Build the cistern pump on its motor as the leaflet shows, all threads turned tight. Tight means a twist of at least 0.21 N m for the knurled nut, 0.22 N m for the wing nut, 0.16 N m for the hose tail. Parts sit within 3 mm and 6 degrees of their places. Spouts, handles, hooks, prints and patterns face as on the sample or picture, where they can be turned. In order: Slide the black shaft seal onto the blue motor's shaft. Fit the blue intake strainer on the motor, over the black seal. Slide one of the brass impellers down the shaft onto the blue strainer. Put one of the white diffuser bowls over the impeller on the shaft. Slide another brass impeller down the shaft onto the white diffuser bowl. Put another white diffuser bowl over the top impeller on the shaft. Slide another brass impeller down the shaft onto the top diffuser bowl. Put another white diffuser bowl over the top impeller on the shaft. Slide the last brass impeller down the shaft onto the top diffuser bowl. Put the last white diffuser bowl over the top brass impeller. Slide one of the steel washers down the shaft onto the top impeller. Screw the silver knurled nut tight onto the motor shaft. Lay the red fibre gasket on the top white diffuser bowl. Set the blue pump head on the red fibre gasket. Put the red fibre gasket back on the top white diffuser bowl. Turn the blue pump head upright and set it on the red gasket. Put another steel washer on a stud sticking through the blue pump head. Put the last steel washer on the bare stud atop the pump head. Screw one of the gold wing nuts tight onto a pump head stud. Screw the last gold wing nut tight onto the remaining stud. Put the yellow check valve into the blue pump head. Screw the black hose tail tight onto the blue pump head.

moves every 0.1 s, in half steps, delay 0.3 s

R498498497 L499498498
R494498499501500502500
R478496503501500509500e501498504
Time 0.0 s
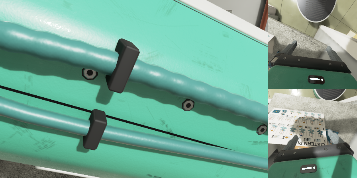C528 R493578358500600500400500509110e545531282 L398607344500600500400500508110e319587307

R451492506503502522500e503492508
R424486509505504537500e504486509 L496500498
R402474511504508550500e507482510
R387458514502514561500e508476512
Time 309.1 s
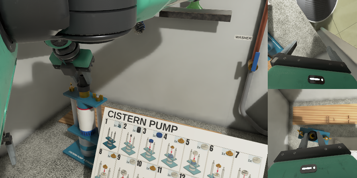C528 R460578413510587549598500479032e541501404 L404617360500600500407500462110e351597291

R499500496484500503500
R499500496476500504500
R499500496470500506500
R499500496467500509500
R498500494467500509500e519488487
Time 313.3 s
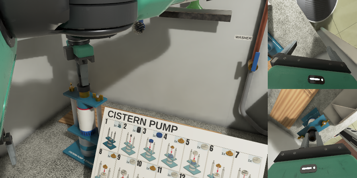C528 R460579412500600500535501406023e549501398 L405617359500600500407500462110e351596291

R496498499500608500500
R496498499500608500500
R496498501500608500500e499500503
R498498501500608500500
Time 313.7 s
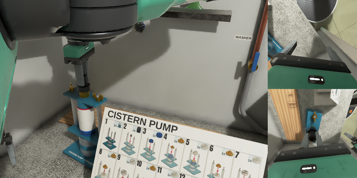C528 R460579412500600500467500406023e549501398 L405617359500600500407500462110e351597291

R498498501500608500500
R498498501500608500500
R498498501500608500500e498506501
R498498501500608500500
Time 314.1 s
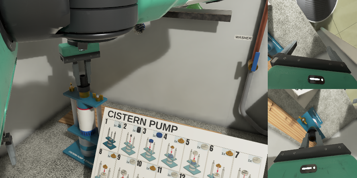C528 R460579412500600500410500457023e549502398 L405617359500600500407500462110e351597291

R498498501500608500500e496504501
R498498501500608500500
R498498501500608500500e496504501
R498498501500604500500
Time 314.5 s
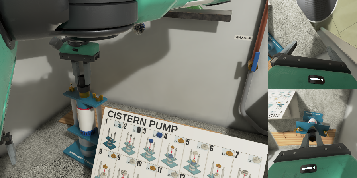C528 R460579412500600500406500535023e549504398 L405617359500600500407500462110e351597291

R500498500500586500500
R500498500500562500500
R500498500500534500500
hold
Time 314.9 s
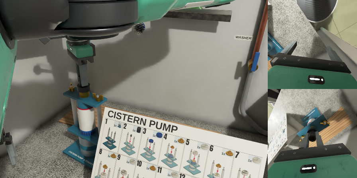C528 R460579412500600500458500591023e549505398 L405617359500600500407500462110e351596291

R500498500500502500500
hold
R500498500500500500510
R500498500500500500508
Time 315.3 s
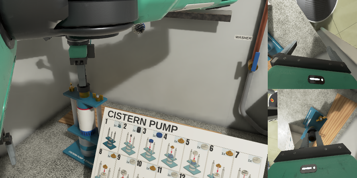C528 R460579412500600500486500599023e550506398 L404617359500600500407500462110e351596291

hold
hold
R498498494500492500500e497492503
R498498494500454500500e495492504
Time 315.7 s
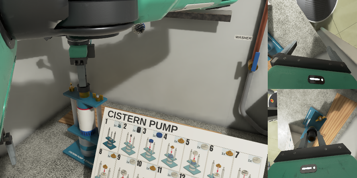C528 R460579413500600500487500599031e550506397 L405617360500600500407500462110e351596291

R498496494500414500500
R499498496500394500500
R499498496500392500500e495492504
R499498498500392500500
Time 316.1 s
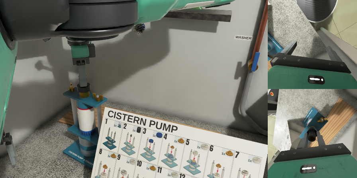C528 R460579412500600500465500594031e550505398 L404617359500600500407500462110e351597291

R499498498500390500500
R499498496500390500500
R499498496500392500500e495492504
R499498496500390500500
